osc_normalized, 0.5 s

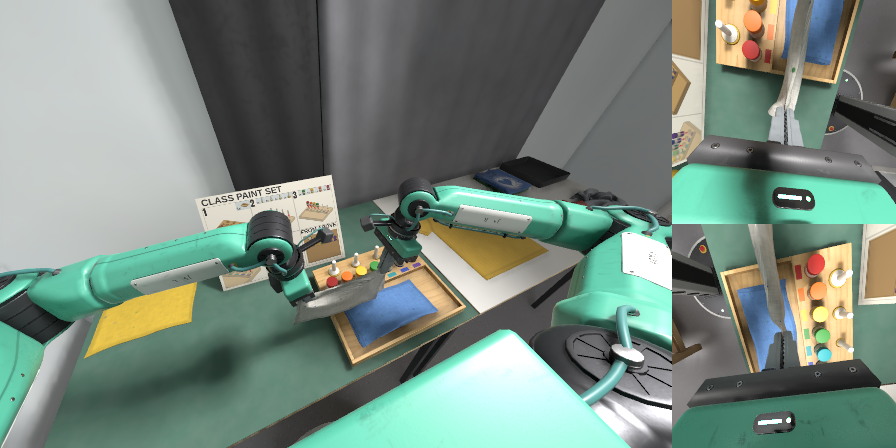R 416 -288 175, 0 21 -98, 100 0 1, 2. L 415 -81 178, 0 -21 -98, -100 0 0, 2. Base. Camera 132 -35 643, 69 -29 -66, -39 -92 0

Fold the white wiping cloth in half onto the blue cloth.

[0.064, -0.596, -0.028, 0.000, 0.000, 0.000, 1.00, 0.046, -0.602, -0.028, 0.000, 0.000, 0.000, 1.00, 0.000, 0.000, 0.000]
